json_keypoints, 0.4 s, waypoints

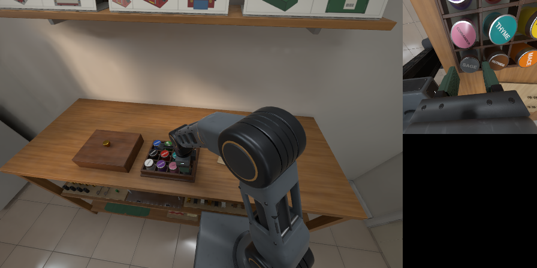R 352 288 976, 0 0 -100, 100 4 0, 48. Base. Camera 17 176 1569, 66 8 -75, 13 -99 0
{"arm": {"points": [351.7, 287.9, 1096.5, 318.0, 286.7, 976.4, 386.2, 289.7, 976.6]}, "base": [0.0, 0.0, 0.000]}

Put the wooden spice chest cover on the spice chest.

{"arm": {"points": [352.4, 287.8, 1161.6, 319.6, 272.3, 1041.7, 384.6, 304.0, 1041.6]}}
